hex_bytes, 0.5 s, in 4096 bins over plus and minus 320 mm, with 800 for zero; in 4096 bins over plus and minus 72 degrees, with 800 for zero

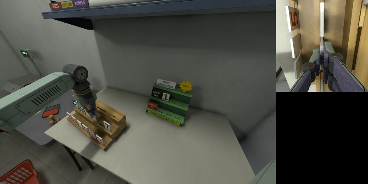R -257 395 360, 0 100 0, 53 0 85, 4. Base. Camera 1352, 0 56 83, 100 0 0

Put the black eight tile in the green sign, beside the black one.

7FC80378A800800800FFF800800800
